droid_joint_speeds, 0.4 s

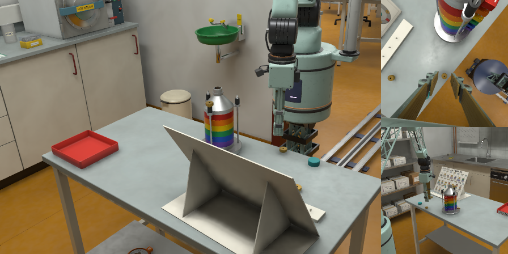R joints -21 38 120 -2 22 84, 636 233 109, 0 -2 -100, -87 -50 1, 44. Torso joints 156. Base. Camera 1793 890 756, -66 -62 -44, -66 75 -6

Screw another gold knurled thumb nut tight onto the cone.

[-0.06, 0.12, 0.05, -0.01, -0.17, -0.20, 0.75, 0.000, 0.000, 0.000, 0.000]
